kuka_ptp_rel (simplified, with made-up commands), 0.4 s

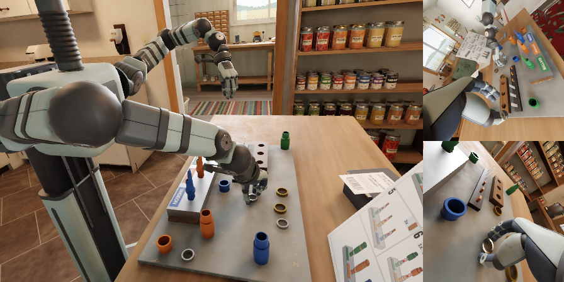R joints 107 23 49 86 18 -15 -81, 553 -45 21, 0 1 -100, 43 91 1, 35, tips 13 16 104, 20 63 105, 5 63 105, -9 34 56. L joints 156 68 42 112 55 -32 -92, 438 279 217, 1 0 -100, -56 83 0, 27, tips 12 -19 105, 20 -59 105, 5 -59 105, -8 -34 56. Torso joints 726. Base. Camera 589 -563 460, -23 86 -45, 97 22 -8

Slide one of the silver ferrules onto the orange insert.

R: GRIP(27.9)
R: SET_thumb({thumb_x 0.2, thumb_y 4.9, thumb_z 0.5})
R: SET_index({index_x 0.0, index_y -4.6, index_z 0.0})
R: SET_middle({middle_x 0.0, middle_y -4.5, middle_z -0.2})
L: GRIP(27.0)
